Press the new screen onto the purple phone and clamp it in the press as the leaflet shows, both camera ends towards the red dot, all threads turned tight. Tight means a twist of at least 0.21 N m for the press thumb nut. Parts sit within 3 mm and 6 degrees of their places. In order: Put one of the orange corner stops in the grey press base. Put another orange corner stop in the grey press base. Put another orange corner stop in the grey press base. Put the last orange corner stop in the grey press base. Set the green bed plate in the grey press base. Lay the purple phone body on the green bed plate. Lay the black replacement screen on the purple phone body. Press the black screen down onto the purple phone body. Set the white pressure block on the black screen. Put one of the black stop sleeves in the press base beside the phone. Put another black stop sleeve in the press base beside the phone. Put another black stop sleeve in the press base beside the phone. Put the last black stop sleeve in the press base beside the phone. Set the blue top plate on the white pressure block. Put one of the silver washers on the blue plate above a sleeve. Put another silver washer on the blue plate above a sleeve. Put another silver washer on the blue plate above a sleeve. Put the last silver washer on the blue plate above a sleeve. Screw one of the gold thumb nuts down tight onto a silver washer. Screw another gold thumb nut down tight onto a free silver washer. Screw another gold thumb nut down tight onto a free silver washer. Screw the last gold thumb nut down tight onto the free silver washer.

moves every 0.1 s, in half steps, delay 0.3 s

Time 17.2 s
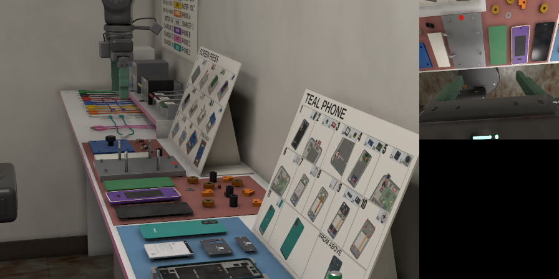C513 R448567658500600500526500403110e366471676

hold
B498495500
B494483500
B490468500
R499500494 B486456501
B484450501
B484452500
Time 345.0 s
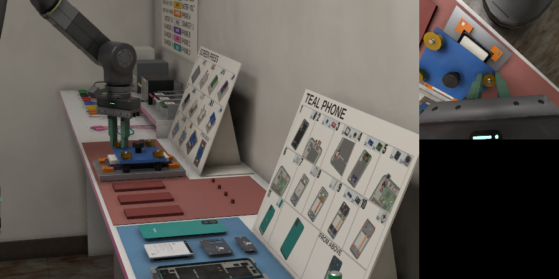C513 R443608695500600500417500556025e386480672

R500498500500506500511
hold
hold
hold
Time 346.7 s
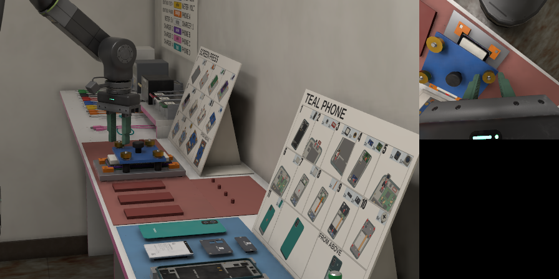C513 R443602695500600500417500556036e381478670

R499456494500426500500
R499456492500424500500
R500458490500424500500
R500460488500426500500
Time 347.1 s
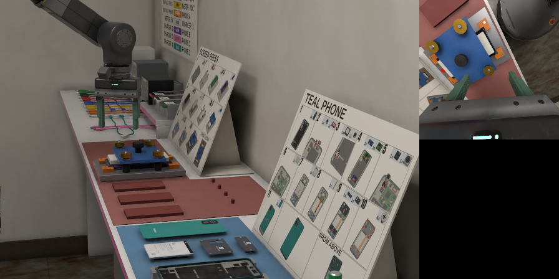C513 R443593695500600500400500506080e376476665

R501460484500426502500
R505462481500426502500
R510466476500426500500
R513474471500424500500
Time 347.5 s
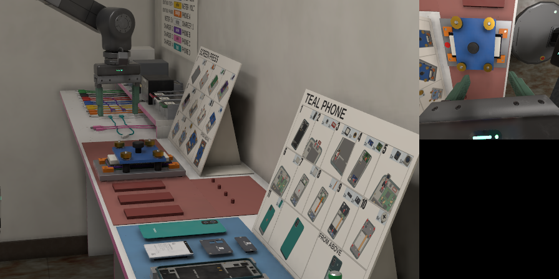C513 R443584692500600500413500451080e372474661

R521486470500424500500
R530494472500426500500
R535500480500426500500
R536506487500426500500
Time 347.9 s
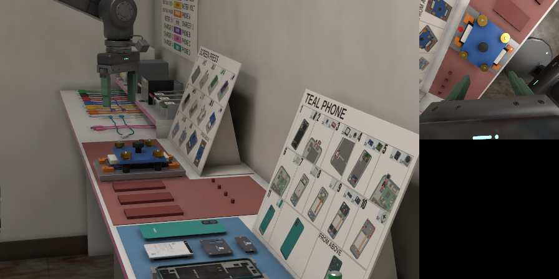C513 R445577687500600500452500412080e371473658

R525518493500432498500
R514524498500442498500
R504516497500466500500
R500504498500488500500
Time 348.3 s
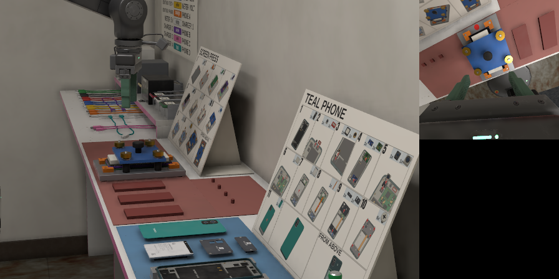C513 R453578683500600500505500400080e376475660

hold
hold
hold
hold
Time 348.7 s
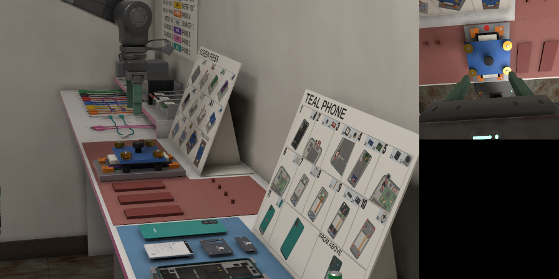C513 R454581683500600500527500404080e378475660

hold
hold
hold
hold
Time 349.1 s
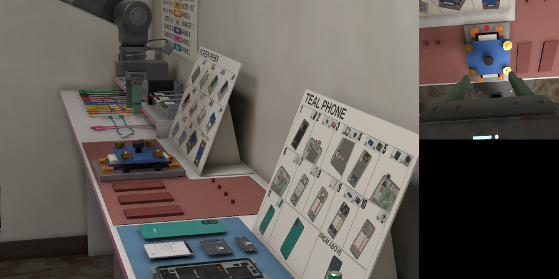C513 R454581683500600500526500404080e378475660

hold
hold
hold
hold
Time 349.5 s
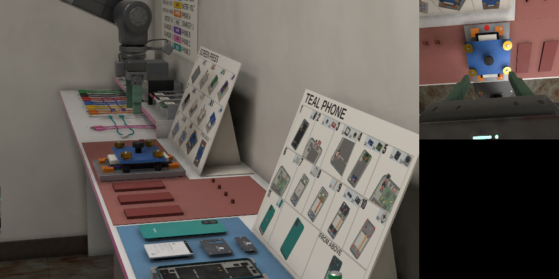C513 R454581683500600500526500404080e378475660

done
